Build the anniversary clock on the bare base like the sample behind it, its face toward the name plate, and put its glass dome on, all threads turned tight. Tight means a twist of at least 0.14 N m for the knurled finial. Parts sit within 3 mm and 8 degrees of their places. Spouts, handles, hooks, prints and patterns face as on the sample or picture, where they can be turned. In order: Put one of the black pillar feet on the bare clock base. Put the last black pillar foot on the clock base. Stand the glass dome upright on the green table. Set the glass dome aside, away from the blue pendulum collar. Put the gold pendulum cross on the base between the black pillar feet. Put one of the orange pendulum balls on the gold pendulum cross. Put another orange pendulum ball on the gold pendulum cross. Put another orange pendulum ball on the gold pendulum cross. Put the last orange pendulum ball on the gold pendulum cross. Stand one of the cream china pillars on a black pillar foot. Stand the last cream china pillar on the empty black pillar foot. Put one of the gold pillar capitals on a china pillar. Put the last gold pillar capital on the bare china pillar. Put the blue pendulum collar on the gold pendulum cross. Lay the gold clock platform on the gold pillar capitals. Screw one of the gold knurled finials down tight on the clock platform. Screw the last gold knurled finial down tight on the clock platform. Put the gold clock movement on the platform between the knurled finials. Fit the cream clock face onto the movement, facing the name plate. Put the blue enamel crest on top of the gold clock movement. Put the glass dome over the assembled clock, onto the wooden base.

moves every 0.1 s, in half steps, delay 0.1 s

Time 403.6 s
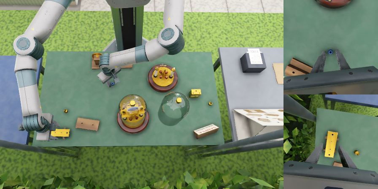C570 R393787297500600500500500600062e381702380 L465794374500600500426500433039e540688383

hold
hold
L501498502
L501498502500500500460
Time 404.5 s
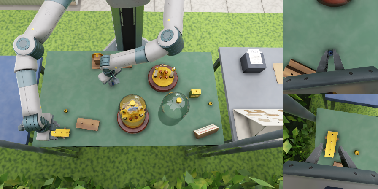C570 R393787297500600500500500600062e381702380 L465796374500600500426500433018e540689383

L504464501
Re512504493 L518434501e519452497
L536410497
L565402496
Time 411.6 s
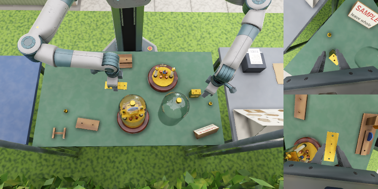C570 R477761359500600500504500600041e391693374 L605777352499600501442500418039e635674425

R613466566500502500500 L561544454497494497500
R614466562 L539534471
R617464559500502498500 L520522485
R620464554 L506512493498500500500
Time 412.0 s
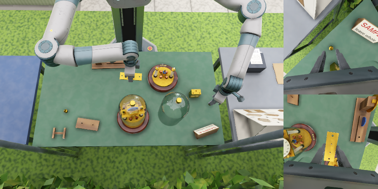C570 R498755370500600500505500600041e410691368 L616785344500600500445500416039e632682421

R622466548
R621468543
R624470540
R624480538 L498496501
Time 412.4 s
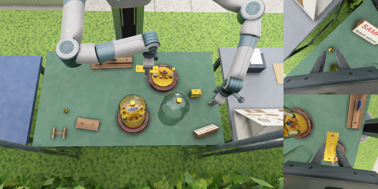C570 R520750378500600501505499600041e433688366 L617786343500600500445500416039e632683420

R624494538498502500500
R607514534
R580532525
R546540514
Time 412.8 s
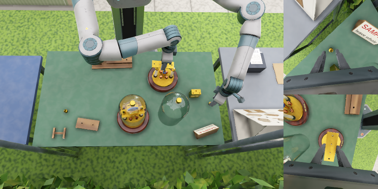C570 R541750384499600500506500600041e456687368 L617786343500600500445500416039e632683420

R519534507 L496496501
R503520503500500498500
hold
hold
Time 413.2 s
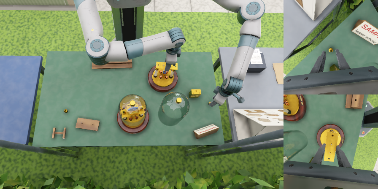C570 R545756385500600500506500600041e462690370 L617786343500600500445500417039e632683420

hold
hold
hold
R494498500 Le490498489
R492498500 L494496500
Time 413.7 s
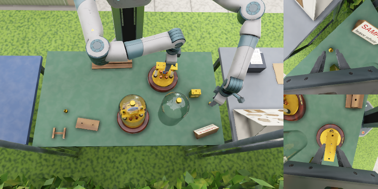C570 R545756385500600501506499600041e462691370 L617786343500600500445500416039e632683420

hold
hold
hold
hold
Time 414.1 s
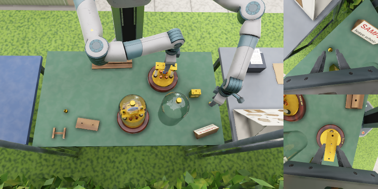C570 R545756385500600501506499600041e461691370 L616786343500600500445500417039e631682419

R498504501 L499510504
R496512501 L499526504
R496516501 L499544504
R496516501 L500548502
R498518501 L498540501
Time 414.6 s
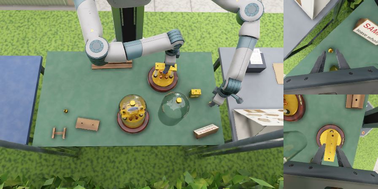C570 R544758385500600501506499600041e461692370 L617790343500600500445500417039e631685419

R498520501 L498526501
R498516501
R497510503 L498502501
R498504501
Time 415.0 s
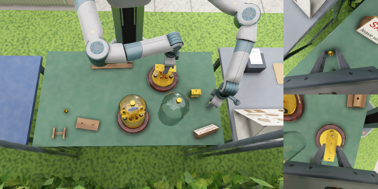C570 R544762385500600501506499600041e460694370 L617796343500600500445500416039e630688418

hold
hold
L498498501500500500461
hold
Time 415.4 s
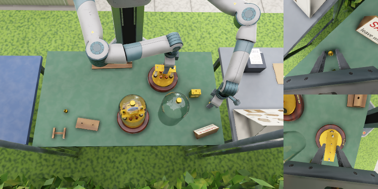C570 R544762385500600501506499600041e460695370 L617796343500600500445500416039e630688418

hold
hold
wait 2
R498500501500500500510
R498500501500500500508
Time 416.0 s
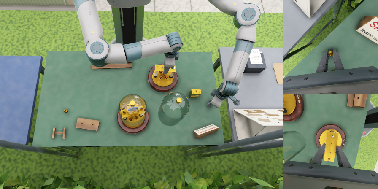C570 R544762385500600501506499600041e460695370 L617796343500600500445500416018e630689418

hold
hold
R497490503 L497488503
R497474503 L497476503
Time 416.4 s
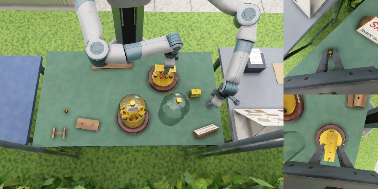C570 R544763385500600501506499600049e460695370 L617796343500600500445500416018e630689418

R496446501 L489450510
R488414499500498500500e500478498 L475424518e512454511
R464400495e471442491 L454408534e515440520
R429410488500496500500e436438484 L434406547e515440520
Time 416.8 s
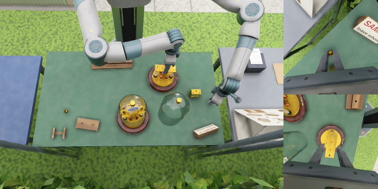C570 R544753384500600501506499600049e460691370 L614788344500600499445499416018e632684420

R396438477498496500500 L419414558e513444522
R378476475500494500500 L409422563
R371506471500494500490 L403430566
R369526471502494500500 L402438568
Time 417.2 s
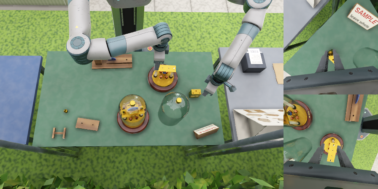C570 R526743381501600500503500600049e445683366 L600773354500600499445499417018e635673425

R372534467502494500500 L402440570
R373536465501494502500 L402440570
R373536463500494502500 L402440570e485460492
R374536461500494502500 L400442569e481458487
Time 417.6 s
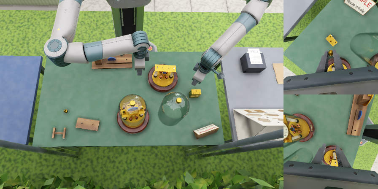C570 R504749374501600501499499600039e422687366 L583762366500600499445499416018e635666427

R375536457500494500500 L400442569e474458481
R376536454500492500500 L400442569e471462478
R376538454500492502500 L409446563e469462477
R377536450500492502500 L424454553
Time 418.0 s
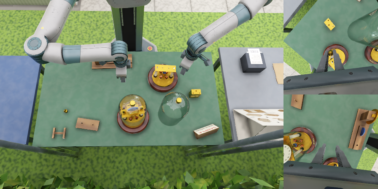C570 R482756366501600501494499600039e399691371 L566752377500600499445500416018e632658425

R379536450500494502500 L447468538
R379536448500494500500 L466480526
R381536449498494500500 L482490514
R381536449498492500500 L492494506
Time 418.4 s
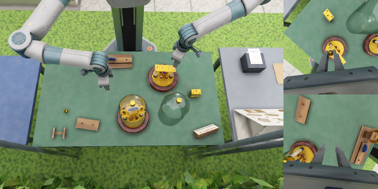C570 R460763357501600501490499600039e380694379 L557747384500600500445500416018e628653423

R381536449500492502500
R379534448500494502500e439504546
R379536448500494502500e446498542
R381534449498494501500e447502544
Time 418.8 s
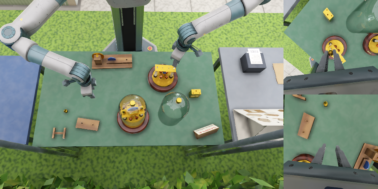C570 R439769348500600501486499599039e367696388 L556747384500600500445500416018e628652422

R383534449498494501500e457506539
R387534450498494500500
R388536453
R390538453500496500500
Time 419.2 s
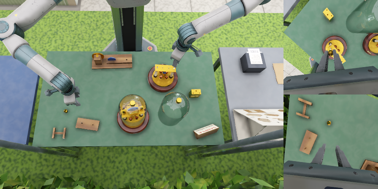C570 R416777337501600501482499598039e357697397 L556747384500600500445500416018e628653422

R399536458
R416536464498498501500
R440532476498498501500
R465522485
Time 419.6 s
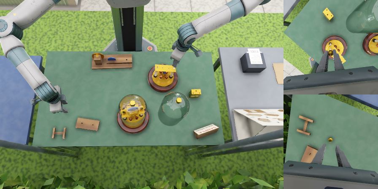C570 R401783331501600501480499598039e354698400 L556747384500600500445500416018e628653422

R485512494
R496506499
hold
R501498502
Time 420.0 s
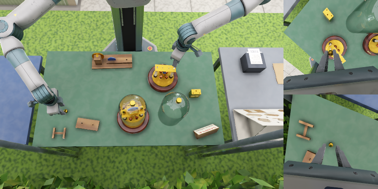C570 R398786329500600500480500598039e354700400 L556747384500600500445500416018e628653422

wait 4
R503496503 L503500503
R505496503
hold
hold
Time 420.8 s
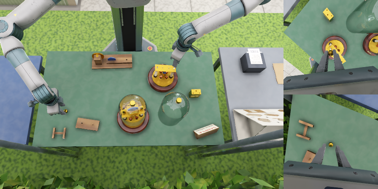C570 R398786329500600500480500598039e354700400 L556747384500600500445500416018e628653422

L501498502
hold
L501500502
L501512502
L501526504
L501538504
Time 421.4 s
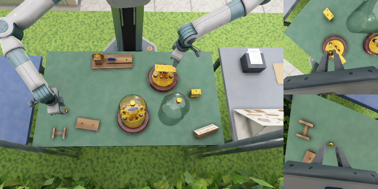C570 R398786329500600500480500598039e354700400 L557747384500600500445500416018e628653422

L499542504
L500536502
L501526502
L502516500
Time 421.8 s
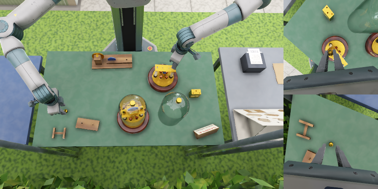C570 R398786329500600500480500598039e354700400 L556754384500600500445500416018e628657420

L501512502
L501514502
L500514502
L500510502
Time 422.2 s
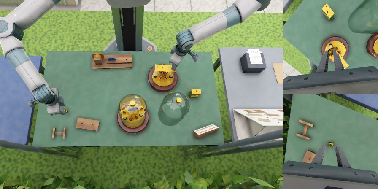C570 R398786329500600500480500598039e354700400 L557757384500600500445500416018e628659420

hold
hold
L501500502500544500500e495498497
L501500502500588500500
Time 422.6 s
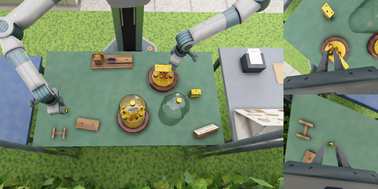C570 R398786329500600500480500598039e354699400 L556759384500600500445500417018e628660419

L501500502500620500500
L501500502500628500500e500506498
L501500502500630500500
L501500502500630500500e495504495
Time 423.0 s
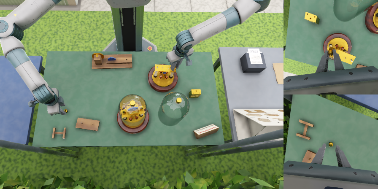C570 R398786329500600500480500598039e354700400 L556759384500600500407500463018e628660419

L501500502498630500500
L501500502498630500500e499504498
L501500502500630500500
L500500502500628500500
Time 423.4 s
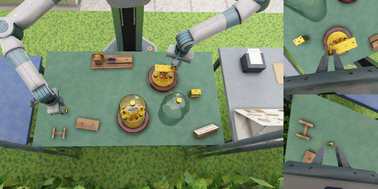C570 R398786329500600500480500598039e354700400 L556759384500600500413500549018e628661419

L500500502500628500500e500504498
L500500502498628500500
L500500502498630500500
L500500502500630500500e500504498
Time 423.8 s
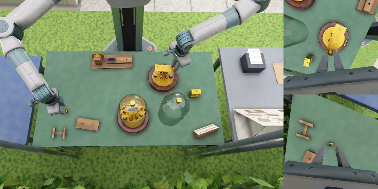C570 R398786329500600500480500598039e354700400 L557759384500600500464500593018e628661419

L500500502500630500500
L500500502500628500500e500502498
L500500502500628500500
L500500502500630500500e500502498
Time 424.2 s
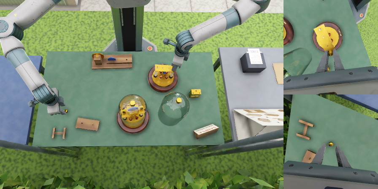C570 R398786329500600500480500598039e354700400 L557759384500600500541500591018e628662419

L500500502500630500500
L500500502500630500500
L499500504500628502500e502504500
L501500504500628502500
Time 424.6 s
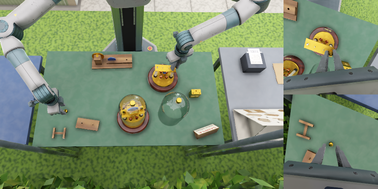C570 R398786329500600500480500598039e354700400 L556759384500600500594500535018e628663419

L501500504500628500500
L501500504500630500500e500506498
L501500504500630500500
L501500502500622500500
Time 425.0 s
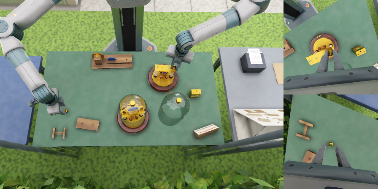C570 R398786329500600500480500598039e354700400 L556759384500600500591500458018e629663419

L501500502500586500500e499502498
hold
hold
hold
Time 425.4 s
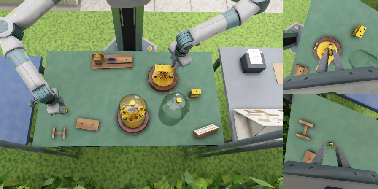C570 R398786329500600500480500598039e354700400 L556759384500600500554500416018e629663419

hold
L501494502500500500510
L501490502500492500507
L501490502500454500500
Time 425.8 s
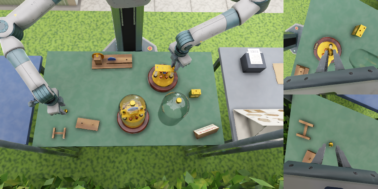C570 R398786329500600500480500598039e354700400 L556759384500600500553500415028e629663419

L500494502500410500500
L500498502500378500500e497496497
L500498502500366500500
L501498502500364500500
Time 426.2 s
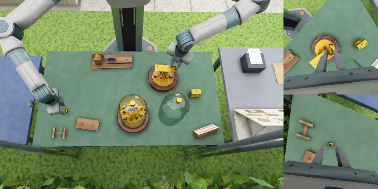C570 R398786329500600500480500598039e354700400 L556758384500600500589500454025e629663420

L501498502500364500500e500494500
L501498502500364500500
L501498502500364500500
L500500502500364500500e497496497
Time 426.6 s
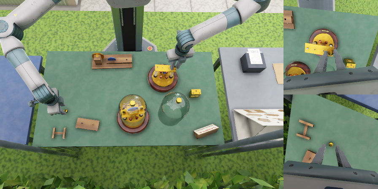C570 R398786329500600500480500598039e354700400 L556758384500600500594500535025e629661420

L501500502500364500500
L501498502500362500500
L501498502500362500500e495496497
L501498502500364500500
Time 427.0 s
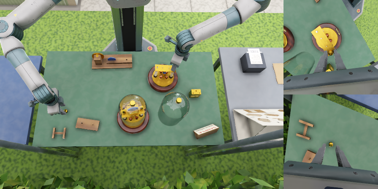C570 R398786329500600500480500598039e354700400 L556758384499600500536500593025e629661420

L501498502500364500500
L501498502500364500500e497496497
L501500502500364500500
L501500502500364500500e491492494
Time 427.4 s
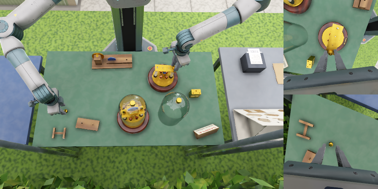C570 R398786329500600500480500598039e354700400 L557758384500600499455500589025e628660420

L500498502500364500500
L500498502500362500500
L501498502502362500500e497496497
L501500502500364500500
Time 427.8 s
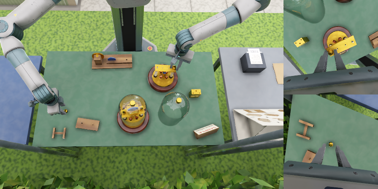C570 R398786329500600500480500598039e354700400 L556758384500600500404501526025e627659419

L501498502500364500500
L501500502500364500500e497496497
L501498502500364502500
L501498502500364502500e494492499
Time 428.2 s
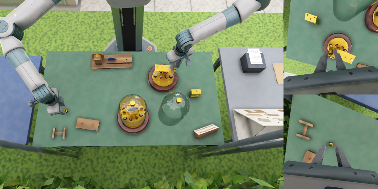C570 R398786329500600500480500598039e354700400 L557758384500600500416500446025e627658419

L500498502500364500500
L500498502500364500500
L500498502500370500500e497496497
L501500504500410500500
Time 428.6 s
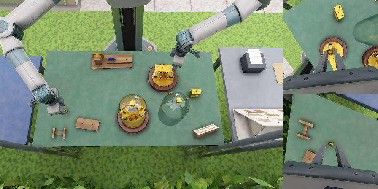C570 R398786329500600500480500598039e354700400 L556758384500600500483500401025e626657419

L501498502500454500500
hold
L501498502
hold
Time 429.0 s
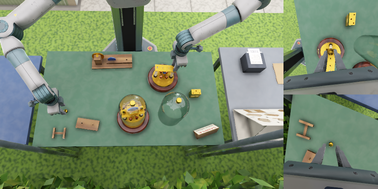C570 R398786329500600500480500598039e354700400 L556758384500600500513500401025e626656419

L501500502500508500475
L501500502500546500500
L501500502500590500500e500506498
L501500502500624502500
L501500502500634500500e502506499
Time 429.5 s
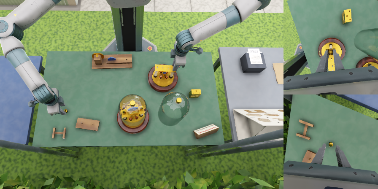C570 R398786329500600500480500598039e354700400 L556758384500600500489500401019e626657419

L501500502500636500500
L501500502498636500500e500504498
L501500502500636500500
L501500502500636500500
